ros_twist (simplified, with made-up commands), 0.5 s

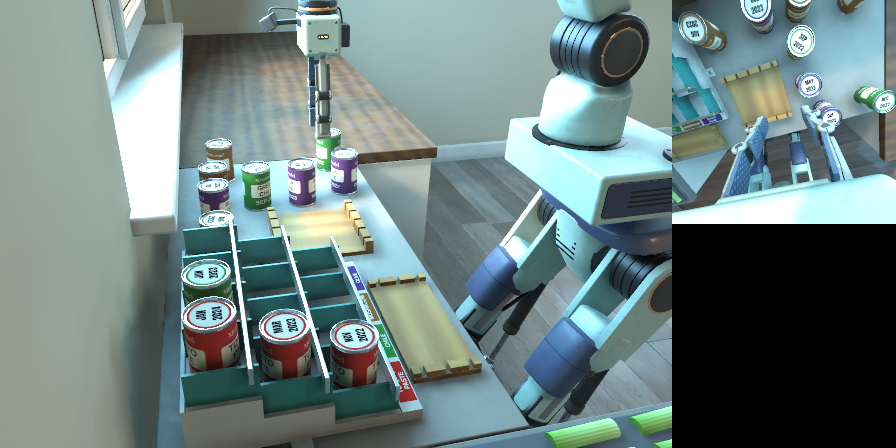R 439 -167 972, 0 1 -100, -4 -100 -1, 60. Base. Camera 635 792 1299, -20 -85 -48, -97 23 0

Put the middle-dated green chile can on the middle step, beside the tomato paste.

twist: {linear: {x: -0.074, y: -0.260, z: -0.016}, angular: {x: 0.01, y: 0.00, z: -0.02}}
gripper: {position: 0.060}
cmd_vel: {linear: {x: 0.000, y: 0.000}, angular: {z: 0.000}}
